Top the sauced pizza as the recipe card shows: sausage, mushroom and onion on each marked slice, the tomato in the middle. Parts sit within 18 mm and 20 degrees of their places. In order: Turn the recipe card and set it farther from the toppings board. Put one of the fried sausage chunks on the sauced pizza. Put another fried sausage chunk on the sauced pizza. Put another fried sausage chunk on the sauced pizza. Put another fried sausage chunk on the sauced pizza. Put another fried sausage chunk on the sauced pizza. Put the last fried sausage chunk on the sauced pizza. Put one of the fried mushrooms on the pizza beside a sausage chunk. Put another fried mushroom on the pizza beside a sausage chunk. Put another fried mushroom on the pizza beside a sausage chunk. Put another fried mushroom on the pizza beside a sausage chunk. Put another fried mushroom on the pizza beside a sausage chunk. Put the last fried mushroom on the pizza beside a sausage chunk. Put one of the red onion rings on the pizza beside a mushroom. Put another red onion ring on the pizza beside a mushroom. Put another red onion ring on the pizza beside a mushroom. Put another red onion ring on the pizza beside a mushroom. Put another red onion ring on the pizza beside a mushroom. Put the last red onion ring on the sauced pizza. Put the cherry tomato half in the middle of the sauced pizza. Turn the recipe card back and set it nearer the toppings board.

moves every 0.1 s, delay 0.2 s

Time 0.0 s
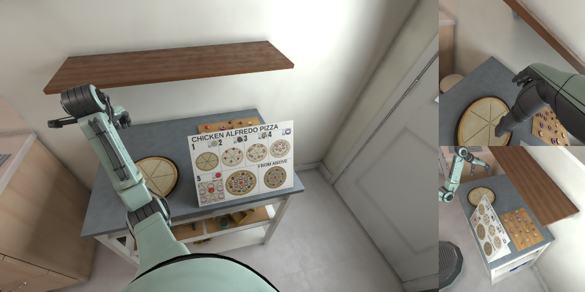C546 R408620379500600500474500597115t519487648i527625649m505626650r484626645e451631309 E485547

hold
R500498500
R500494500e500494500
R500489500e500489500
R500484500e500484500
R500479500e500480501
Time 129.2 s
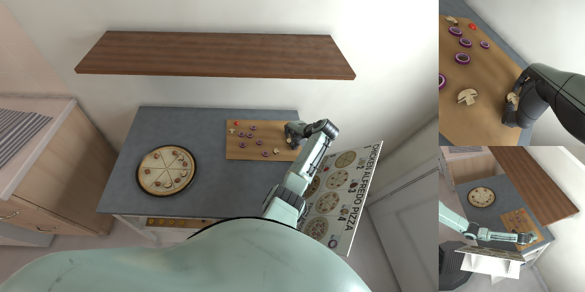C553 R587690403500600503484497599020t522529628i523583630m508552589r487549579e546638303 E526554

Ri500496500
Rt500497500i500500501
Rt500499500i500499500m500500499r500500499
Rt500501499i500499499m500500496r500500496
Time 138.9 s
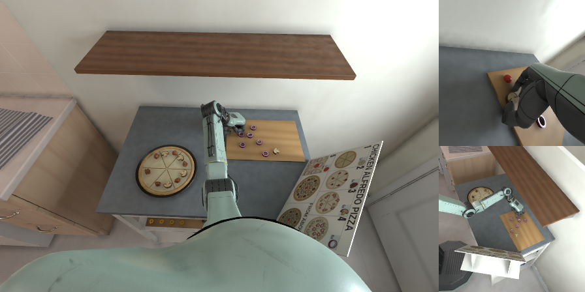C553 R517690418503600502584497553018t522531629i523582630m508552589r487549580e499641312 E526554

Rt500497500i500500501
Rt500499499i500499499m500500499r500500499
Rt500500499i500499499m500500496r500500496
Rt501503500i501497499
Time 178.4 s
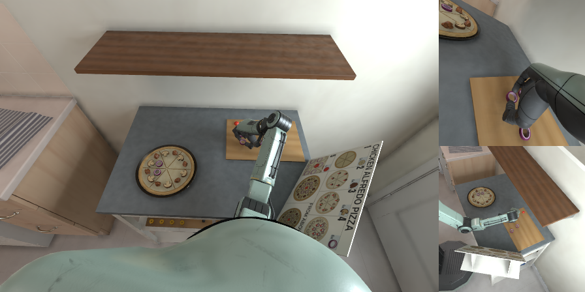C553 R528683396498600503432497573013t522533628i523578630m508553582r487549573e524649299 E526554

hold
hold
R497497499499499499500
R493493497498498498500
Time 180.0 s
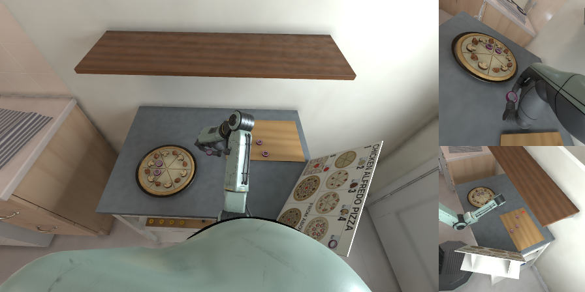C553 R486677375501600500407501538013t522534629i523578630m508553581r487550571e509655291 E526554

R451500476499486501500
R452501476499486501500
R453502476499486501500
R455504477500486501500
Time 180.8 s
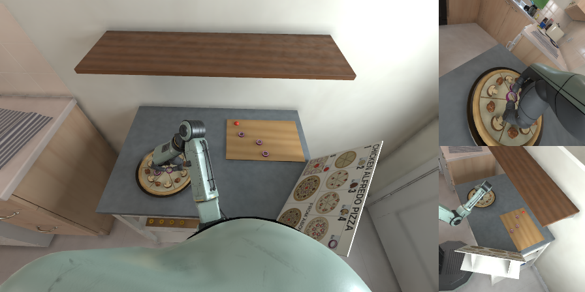C553 R445679354501600500400501495012t522534629i523578630m508553581r487550571e495657285 E526554

R499516499
R501511500
R501506500t500501500i500499500
R500503500t500499500i500501500
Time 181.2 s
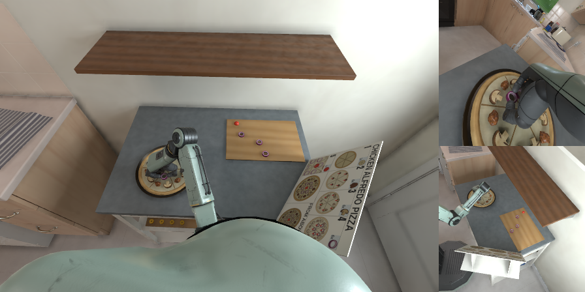C553 R440687351500600500400500491012t522534629i523578630m508553580r487550571e494658282 E526554

hold
Rt500499500i500501500
Rt500498500i500501500
Rt500497500i500503500
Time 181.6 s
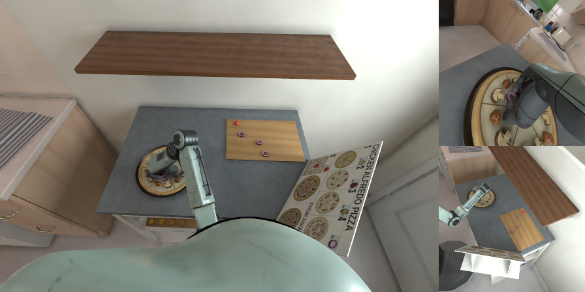C553 R440688352500600500400500491014t522533629i523579630m508553581r487550571e494658282 E526554

R500499500
R500496500t500499500
R500491500m500500503r500499503
R502483501m500500506r500499505
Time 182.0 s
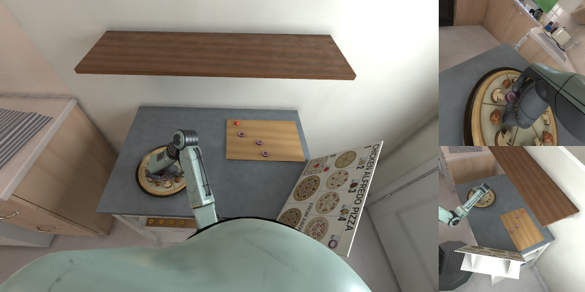C553 R440688351500600500400500491018t522530629i523582630m508553581r487550571e494658282 E526554

R507477502500502500500t500499500i499502500m500500507r500499506
R520479505499507500500r500500505
R534485508499511500500m499500503r500500503
R544491511500514500500r500500502
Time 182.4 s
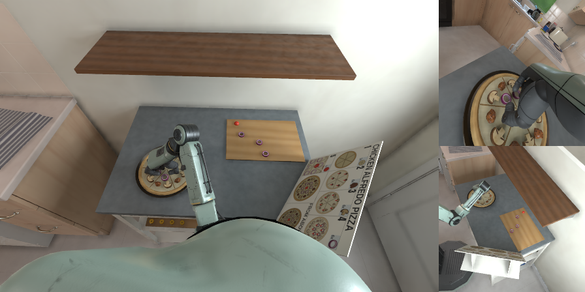C553 R443680352500600500400500494019t522529629i523583630m508552587r487549577e494657283 E526554

R549496513500515500500
R550499513500516499500m500500501
R549500513500516499500
R549500513500516499500
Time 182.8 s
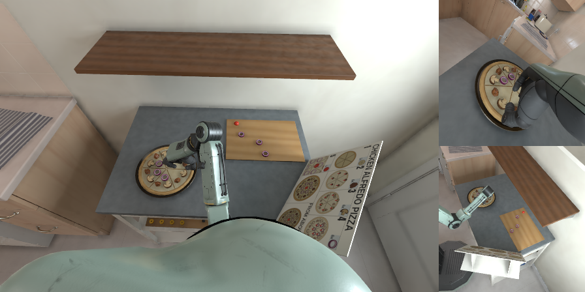C553 R462677357499600500401499515020t522529629i522584630m507552589r487549580e500658282 E526554

R550500513500516499500
R550501513500516499500
R550501513500516499500
R550500513500517499500
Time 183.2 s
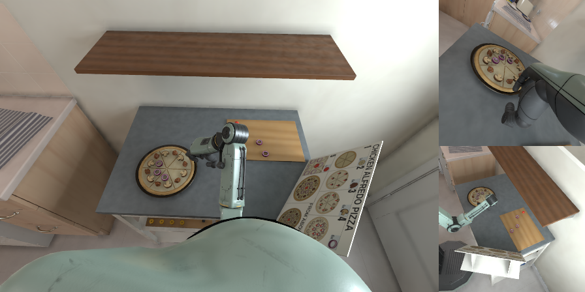C553 R484677363499600500408499539020t522529629i522584630m508552590r487549580e507659280 E526554

R550500513500517499500
R550500513500516499500
R549500514500516499500
R550501514500516499500
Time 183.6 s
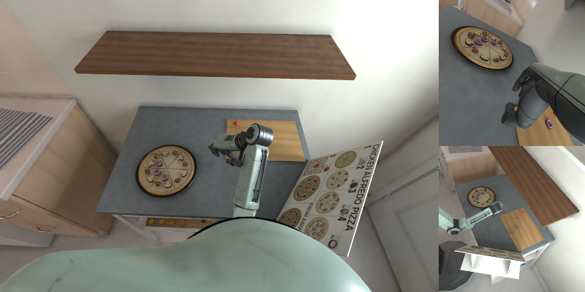C553 R506677369499600500421499561020t522529629i522584630m508552590r487549580e513659280 E526554

R550500513500516499500
R550500513500516499500
R549501513500516499500
R547501513501516498500
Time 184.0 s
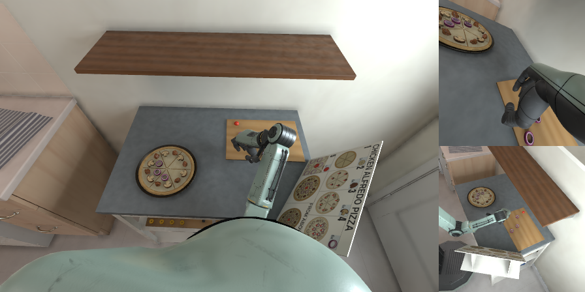C553 R528677374499600499438500579020t522529629i522584630m508552590r487549580e520657283 E526554

R543502512500515498500
R536503510500512499500
R528504508501509499500
R518505505501506499500
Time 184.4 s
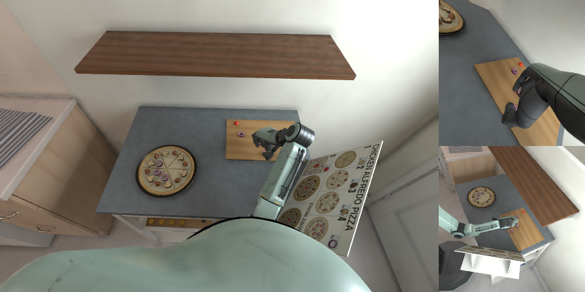C553 R548677380499600499458500591020t522529629i522584630m508552590r487549580e526655286 E526554

R509506502500503499500
R503504501
hold
hold
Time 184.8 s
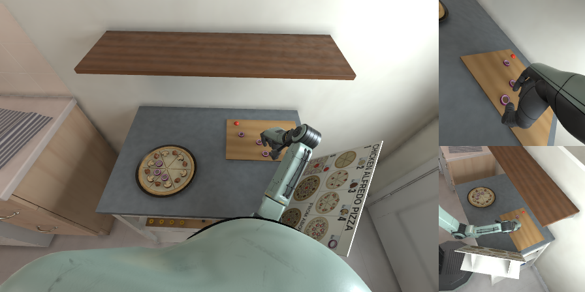C553 R555680381500600500465500594020t522529629i522584630m508552590r487549580e529654287 E526554

R499509503502500501500
R498518505504500501500
R498521504
R499518502
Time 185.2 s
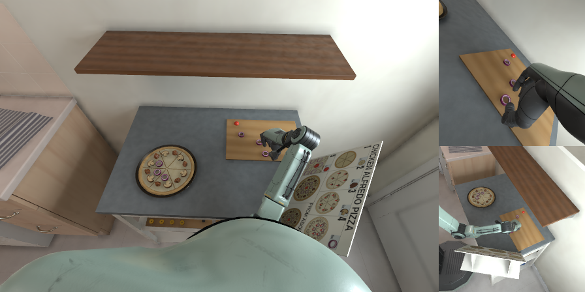C553 R555683382499600501465498594020t522529629i522584630m508552590r487549580e529654286 E526554

R500513500
R500509500
hold
hold
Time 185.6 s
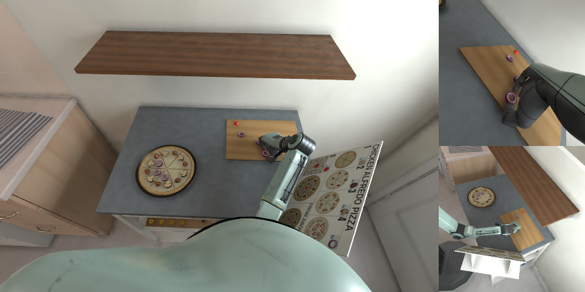C553 R555690383499600503465497594020t522529629i522584630m508552590r487549580e527655284 E526554

Rt500501500i500498500
Rt500505500i501495500
hold
Ri500495500
Ri500495500
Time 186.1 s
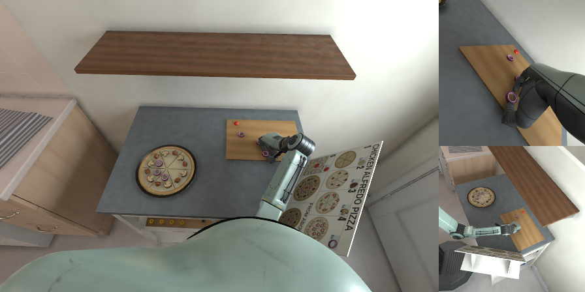C553 R555690383499600503465497594018t522530628i523582630m508552590r487549580e527655284 E526554

Rt500497500i500499500
Rt500500499i500498499m500500497r500500498
Ri500499499m500500496r500500496
Rt500503499i500498499
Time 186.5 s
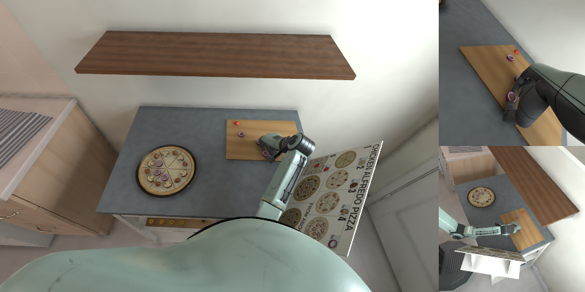C553 R555690383499600503465497594014t522532628i523578630m508552590r487549580e527655284 E526554

R500497500m500500496r500500496
R500493500i500497500m500500496r500500497
R500487500r500500497
R500483500t500501500m500500497r500501498
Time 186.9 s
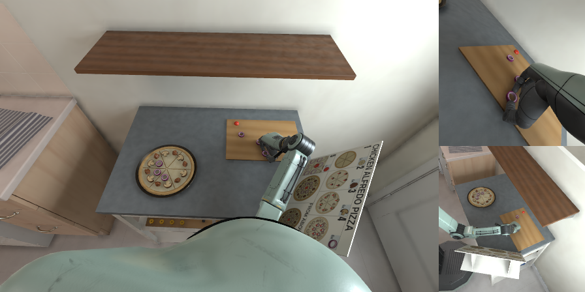C553 R555689383499600503465497594013t522534628i523578630m508552584r487549575e527655284 E526554

R500483500i501496499r500501498
R500485500
R500490500
hold
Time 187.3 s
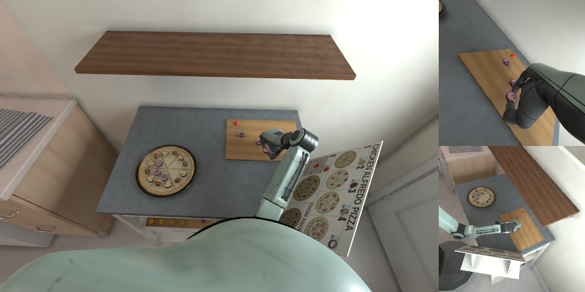C553 R555682383499600503465497594012t522534628i523577631m508552581r487550572e528655285 E526554

hold
hold
R497497500498501500500
R493493499497501499500
R484492497498502499500
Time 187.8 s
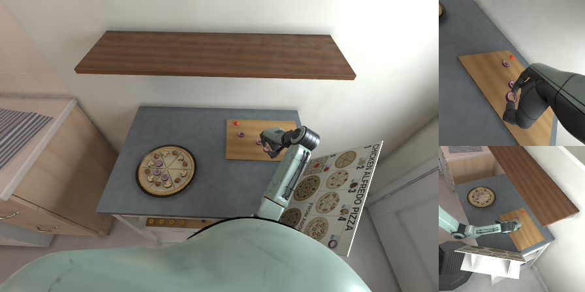C553 R555681383499600503465497594012t522534628i524577631m508552581r487550571e529654286 E526554

R475493494499504500500
R465495491499505500500
R458497488499506500500
R452499487500507500500
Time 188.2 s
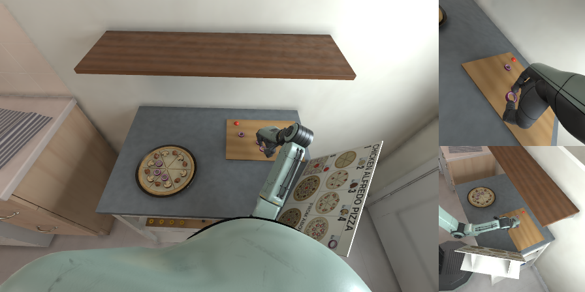C553 R548678382500600500469500595012t522534628i524577631m508552580r487550571e525655285 E526554

R449500487500507500500
R449500487500507500500
R449500487500507501500
R449500487500507501500
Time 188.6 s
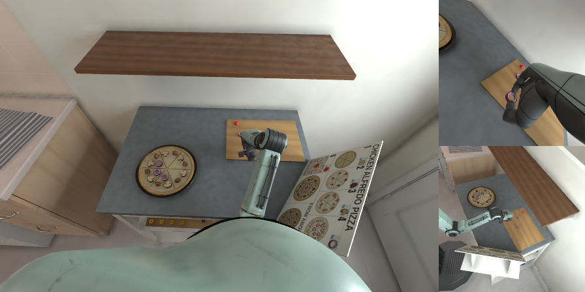C553 R527677376500600500479500598012t522534628i524577631m508552580r487550571e515660276 E526554

R449500487500507500500
R449500487500507500500
R449500487500507501500
R449500487500507501500
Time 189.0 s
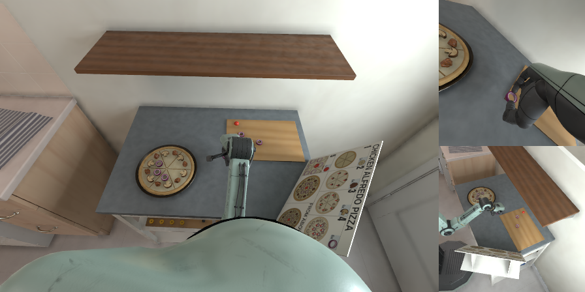C553 R505677370501600500490500600012t522534628i524577631m508552580r487550571e506663267 E526554

R449500487499507501500
R449500487499507501500
R449501487500507500500
R451503488500506500500
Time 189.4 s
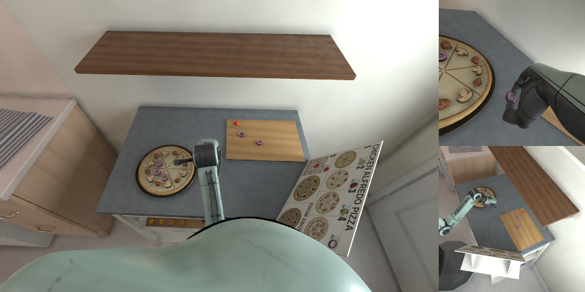C553 R482677364500600500502500600012t522534628i524577631m508552580r487550571e502663262 E526554

R453505488500506501500
R460509490500505501500
R469514492499504501500
R482518495
